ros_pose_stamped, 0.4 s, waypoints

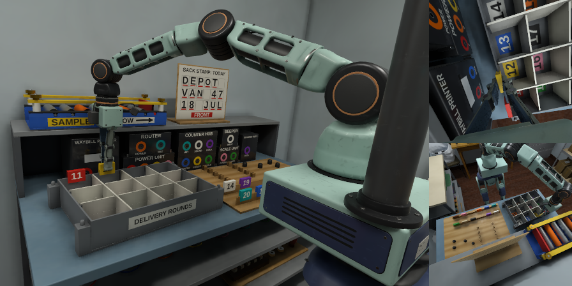R 643 261 886, 1 1 -100, -100 -7 -1, 11. Base. Camera -196 522 1171, 75 -62 -23, -62 -78 9
pose: {position: {x: 0.6427, y: 0.2606, z: 0.8860}, orientation: {x: -0.730, y: 0.683, z: 0.000, w: 0.005}}
gripper: {position: 0.0107}
base: {forward: 0.0000, left: 0.0000, turn_left: 0.000}

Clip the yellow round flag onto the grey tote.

pose: {position: {x: 0.6427, y: 0.2608, z: 0.8622}, orientation: {x: -0.730, y: 0.683, z: 0.001, w: 0.003}}
gripper: {position: 0.0000}
